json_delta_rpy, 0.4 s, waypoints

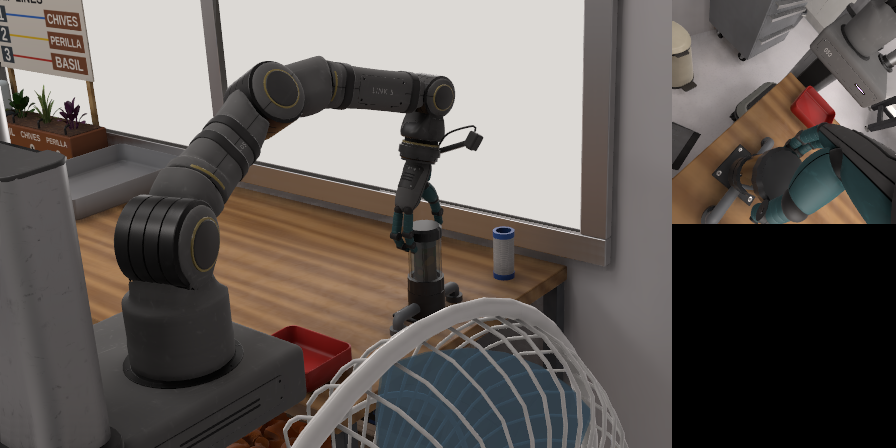R 558 2 925, 33 -2 -94, -94 6 -33, 59, tips 13 3 104, 18 74 105, 4 74 105. Base. Camera -651 -939 1528, 68 64 -35, 66 -75 -7

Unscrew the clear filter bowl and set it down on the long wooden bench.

{"arm": {"position": {"x": -0.7, "y": -0.4, "z": -0.5}, "rotation": {"roll": -0.1, "pitch": 0.1, "yaw": 1.9}, "grip": 0.45, "thumb": {"thumb_x": 2.1, "thumb_y": 35.1, "thumb_z": -6.0}, "index": {"index_x": -0.9, "index_y": -22.7, "index_z": -2.0}, "middle": {"middle_x": -0.1, "middle_y": -11.5, "middle_z": -1.7}}, "base": {"forward": 0.2, "left": 0.0, "turn_left": 0.0}}
